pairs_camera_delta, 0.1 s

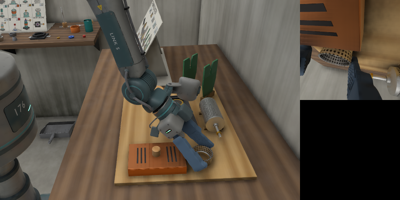R 156 128 678, 73 66 16, 31 -54 78, 72. Base. Camera 1362, -4 -83 -55

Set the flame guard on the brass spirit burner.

position x=+0 y=+1 z=+0 grip=-30 | base forward=+0 left=+0 turn_left=+0.0
